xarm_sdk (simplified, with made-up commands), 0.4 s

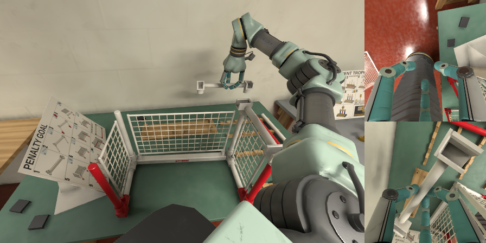R 465 -621 297, 11 -12 -99, -75 63 -17, 17, tips 0 -24 147, 9 7 145, -12 7 145. L 404 326 298, 0 0 -100, 99 -16 0, 44, tips 0 30 147, 26 -15 147, -26 -15 147. Base. Head -38 40. Camera 92 -53 621, 60 -47 -65, -62 -79 0
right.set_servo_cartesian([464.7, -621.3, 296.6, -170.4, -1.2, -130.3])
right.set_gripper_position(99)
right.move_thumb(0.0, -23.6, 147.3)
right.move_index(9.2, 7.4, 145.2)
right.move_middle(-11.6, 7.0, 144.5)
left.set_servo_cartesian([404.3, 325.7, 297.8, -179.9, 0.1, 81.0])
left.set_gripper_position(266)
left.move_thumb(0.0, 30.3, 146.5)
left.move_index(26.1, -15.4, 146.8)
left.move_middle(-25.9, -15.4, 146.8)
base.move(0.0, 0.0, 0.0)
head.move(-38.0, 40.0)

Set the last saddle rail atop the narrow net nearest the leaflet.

right.set_servo_cartesian([471.2, -496.9, 326.3, -171.8, -0.4, -107.7])
right.set_gripper_position(9)
right.move_thumb(0.0, -5.1, 138.8)
right.move_index(6.5, -5.7, 140.8)
right.move_middle(-11.2, -2.7, 142.0)
left.set_servo_cartesian([404.2, 325.5, 297.9, -179.8, 0.1, 81.0])
left.set_gripper_position(265)
left.move_thumb(0.0, 30.6, 146.7)
left.move_index(25.7, -15.5, 146.2)
left.move_middle(-25.8, -15.4, 146.8)
base.move(-0.1, -0.1, 0.0)
